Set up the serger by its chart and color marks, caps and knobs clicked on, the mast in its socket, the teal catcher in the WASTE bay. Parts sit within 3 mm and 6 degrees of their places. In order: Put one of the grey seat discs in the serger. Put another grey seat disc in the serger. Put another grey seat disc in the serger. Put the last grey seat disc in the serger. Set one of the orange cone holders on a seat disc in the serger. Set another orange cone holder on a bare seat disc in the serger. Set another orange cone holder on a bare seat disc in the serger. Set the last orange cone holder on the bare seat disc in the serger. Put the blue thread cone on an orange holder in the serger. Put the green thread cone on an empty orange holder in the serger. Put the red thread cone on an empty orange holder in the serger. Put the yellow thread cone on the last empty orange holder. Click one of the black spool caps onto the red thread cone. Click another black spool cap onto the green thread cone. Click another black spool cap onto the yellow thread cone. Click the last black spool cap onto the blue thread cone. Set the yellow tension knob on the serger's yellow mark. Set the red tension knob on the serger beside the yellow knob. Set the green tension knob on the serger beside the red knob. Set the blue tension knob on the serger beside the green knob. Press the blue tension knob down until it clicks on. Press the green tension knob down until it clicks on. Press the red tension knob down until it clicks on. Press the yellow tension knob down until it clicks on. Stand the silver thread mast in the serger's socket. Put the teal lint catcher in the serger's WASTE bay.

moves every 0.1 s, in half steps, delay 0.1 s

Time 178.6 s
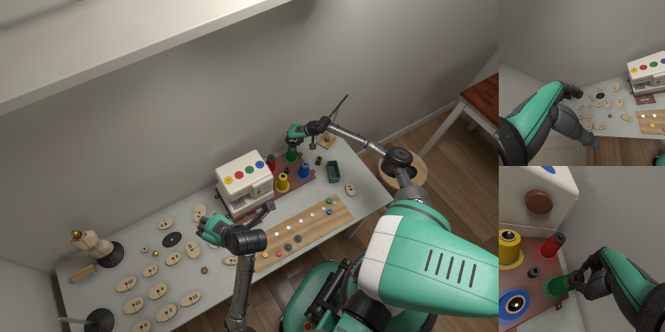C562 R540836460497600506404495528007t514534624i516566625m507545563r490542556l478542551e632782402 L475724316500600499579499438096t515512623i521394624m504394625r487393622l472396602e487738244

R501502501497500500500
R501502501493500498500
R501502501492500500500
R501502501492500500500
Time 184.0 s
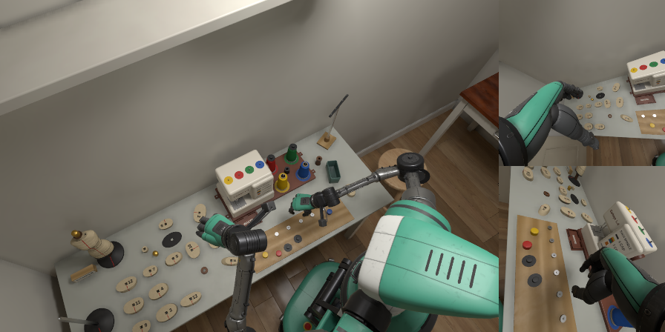C562 R541843371500600499402500520019t515523624i515571625m507543574r490540566l479539559e645787398 L475724316500600499579499438096t515512623i521394624m504394625r487393622l472396602e487737244

R499542432
R501538458
R501522480
R500508494
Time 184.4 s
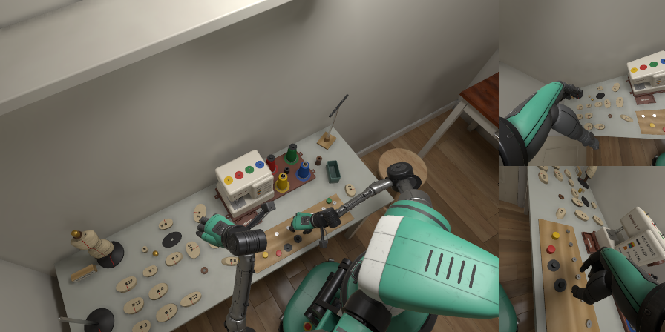C562 R541852356500600501402500519019t515523624i515571625m507543574r490540566l479539559e640798394 L475725316500600499579499438096t515512623i521394624m504394625r487393622l472396602e487738244

hold
hold
R501522501
R504546502
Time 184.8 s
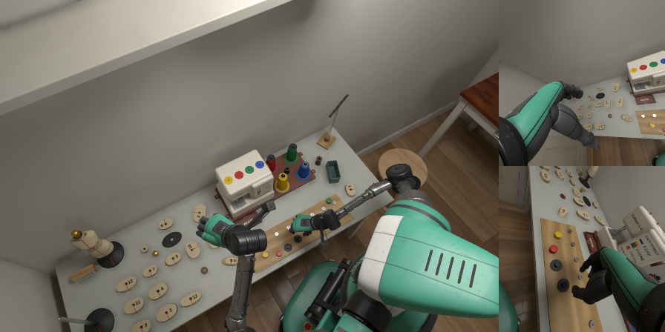C562 R541853355500600501402500519019t515523624i515571625m507543574r490540566l479539559e640798393 L475724316500600499579499438096t515512623i521394624m504394625r487393622l472396602e487738244

R506564500
R503570500
R501564499
R503546500
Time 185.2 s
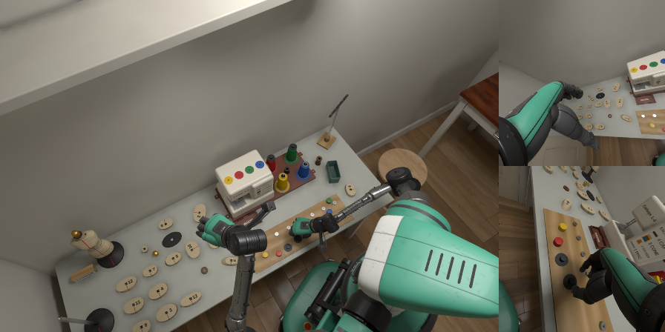C562 R542865355500600500402500519019t515523624i515571625m507543574r490540566l479539559e641802390 L475725316500600499579499438096t515512623i521394624m504394625r487393622l472396602e487738244

R501524501
R500508500500498500500
hold
R501500499500500500500
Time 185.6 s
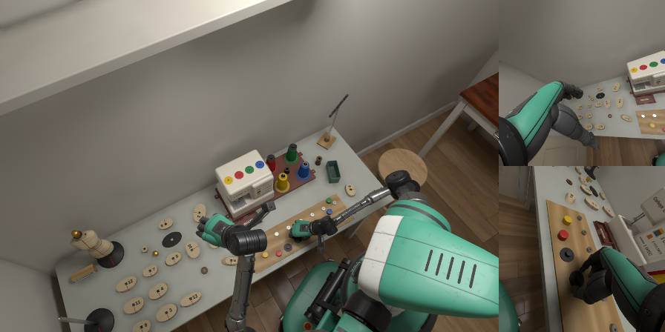C562 R542872355500600500402500519019t515523624i515571625m507543574r490540566l479539559e641804389 L475724316500600499579499438096t515512623i521394624m504394625r487393622l472396602e487738244

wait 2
R500500500
hold
Rt499504500i500495500
Rt500504500
Rt500504500i500495500
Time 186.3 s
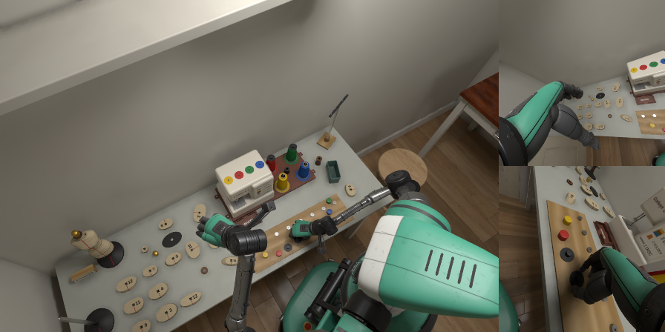C562 R542872355500600500402500519018t515524624i515571625m507543574r490540566l479539559e641804389 L475725316500600499579499438096t515512623i521394624m504394625r487393622l472396602e487738244

Rt500504500i500494500
Ri501494500
Rt500504500i500498499
Rt500504500
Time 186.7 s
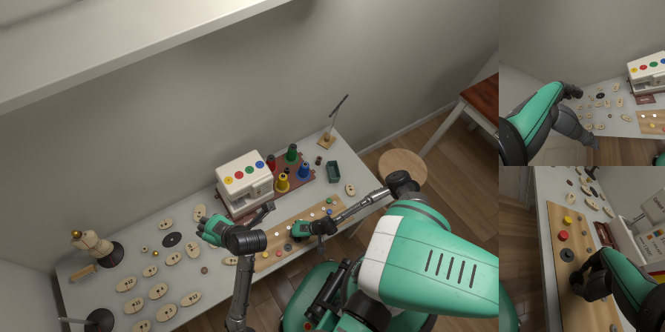C562 R542872355500600500402500518011t515528624i515566626m507543574r490540566l479539559e641804389 L475725316500600499579499438096t515512623i521394624m504394625r487393622l472396602e487738244

Rt500504500
Rt500504500
Rt500505500i500501501
Rt500505500
Rt500506499i500501500
Rt500506500
